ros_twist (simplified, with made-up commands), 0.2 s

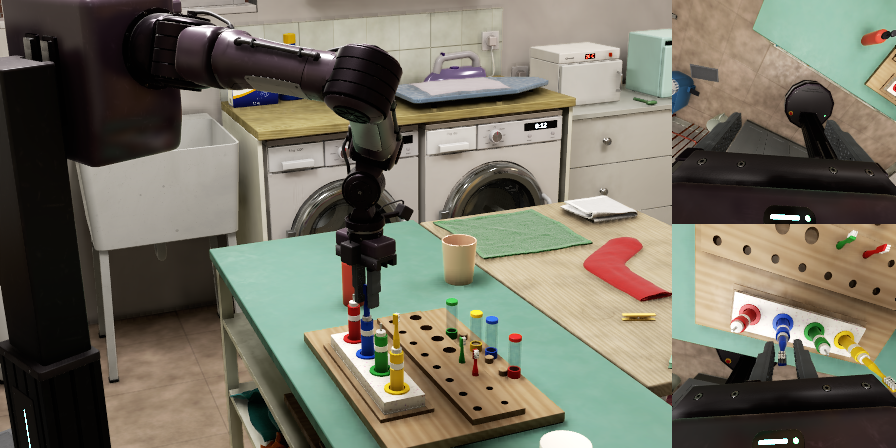R 336 -336 164, 0 0 -100, -8 -100 0, 24. L 368 299 535, 0 0 -100, 0 -100 0, 110. Base. Camera -718 -1385 809, 65 69 -32, 72 -69 -3

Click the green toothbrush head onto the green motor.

right_twist: {linear: {x: -0.001, y: -0.001, z: 0.052}, angular: {x: 0.01, y: 0.00, z: -0.04}}
right_gripper: {position: 0.024}
left_twist: {linear: {x: 0.002, y: 0.000, z: 0.000}, angular: {x: 0.00, y: 0.00, z: 0.00}}
left_gripper: {position: 0.110}
cmd_vel: {linear: {x: 0.000, y: 0.000}, angular: {z: 0.00}}
